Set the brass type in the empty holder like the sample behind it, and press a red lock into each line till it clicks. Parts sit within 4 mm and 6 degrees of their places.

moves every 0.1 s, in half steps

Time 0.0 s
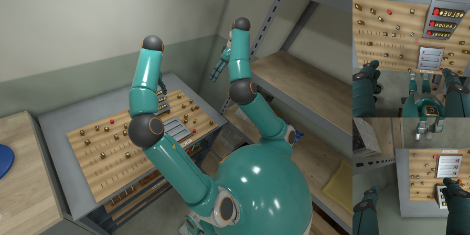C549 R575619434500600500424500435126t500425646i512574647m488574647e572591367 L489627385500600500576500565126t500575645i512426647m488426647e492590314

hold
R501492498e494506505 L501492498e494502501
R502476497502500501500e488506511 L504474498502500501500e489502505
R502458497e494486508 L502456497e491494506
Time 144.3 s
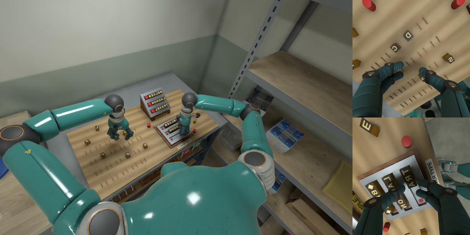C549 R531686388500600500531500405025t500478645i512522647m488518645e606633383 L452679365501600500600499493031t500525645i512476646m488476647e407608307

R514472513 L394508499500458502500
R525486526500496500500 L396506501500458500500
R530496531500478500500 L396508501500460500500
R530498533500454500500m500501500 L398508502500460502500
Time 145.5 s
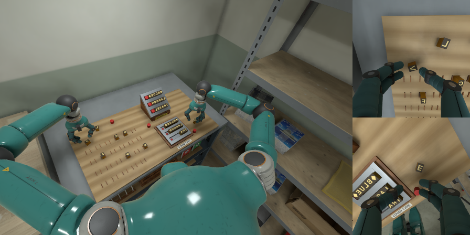C549 R549682408500600499599500512032t500475645i512524647m488524646e619627379 L409686365500600500582500557031t500525645i512476646m488476647e399611293

R530506533502406498500
R529508530500410500500
R524512523500428500500
R515514515500448500500
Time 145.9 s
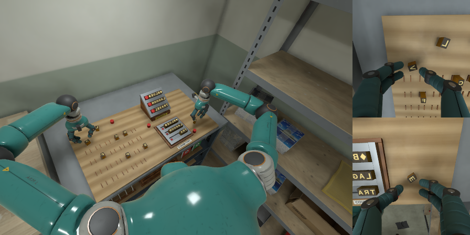C549 R555684414500600500573500569032t500475645i512524647m488524646e621627378 L409685365500600500583500556031t500525645i512476646m488476647e399611293

R507510507500470498500
R502504502
hold
hold
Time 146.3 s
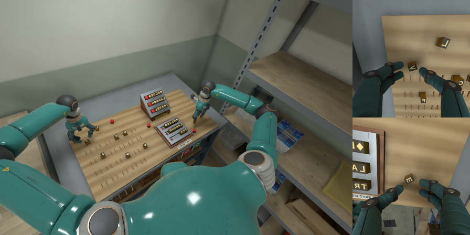C549 R556686415501600500563500578032t500475645i512524647m488524646e621627378 L409685365500600500583500556031t500525645i512476646m488476647e399611293

L504518503500502500500t500492500i500507500m500509500
L505536503500504500500t500499500i500501500m500501500
L504538501t500496499i500503500m500504499
L500526500t500496500i500504500m500506499
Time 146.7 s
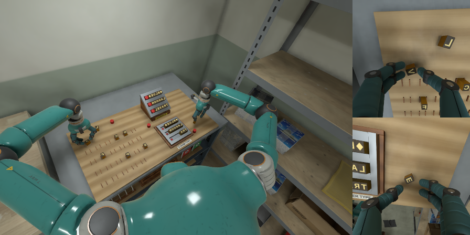C549 R556686415501600500563500578032t500475645i512524647m488524646e621627377 L410691365500600500584500555025t500522645i512479646m488480647e399614294

L500514500t500496500m500505500
Lt500497501
Lt500502500i500504500m500499500
Lt500499500i500500501m500501500
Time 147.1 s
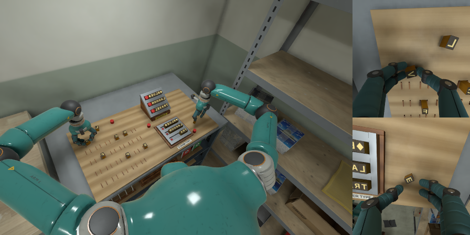C549 R556686415501600500563500578032t500475645i512524647m488524646e621627377 L410693365500600500584500555018t500519646i512484646m488483647e399614295

Lt500496499i500502500m500504499
Lt500492497i500504498m500507498
Lt500491497i500505498m500507498
L500498500i500505498m500508497
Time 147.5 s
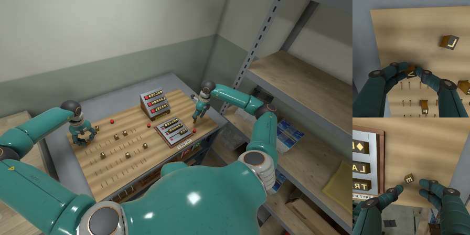C549 R556686415501600500563500578032t500475645i512524647m488524646e621627377 L410693365500600500584500555014t500517645i512487645m488483647e399615295

L500488500
L502474500m500509497
L508460502
L522452504m500510497
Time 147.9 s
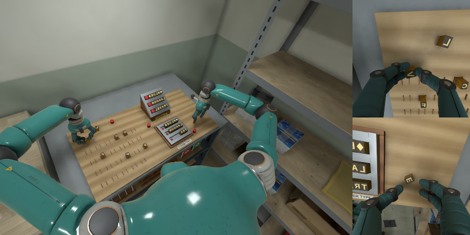C549 R556686415501600500563500578032t500475645i512524647m488524646e621627377 L411688365500600500584500555012t500516644i512490644m488483647e399612294

L557452512502492500500
L591462516502480500500
L611478518502472502500
L614492519504466503500e530486551
